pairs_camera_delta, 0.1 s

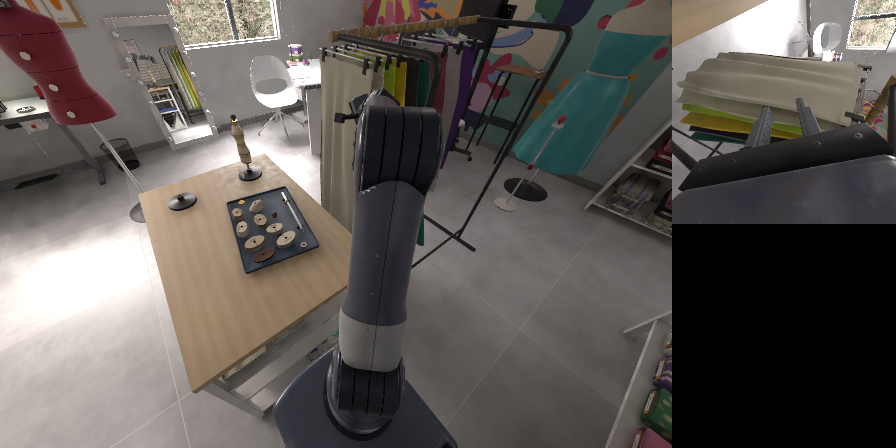R 63 -329 776, -20 -24 95, -40 -87 -31, 36. Base. Head -36 45. Camera 1535, 0 -70 -71

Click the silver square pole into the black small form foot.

position x=-28 y=-4 z=+44 rotation rx=+0.4 ry=+1.1 rz=-9.5
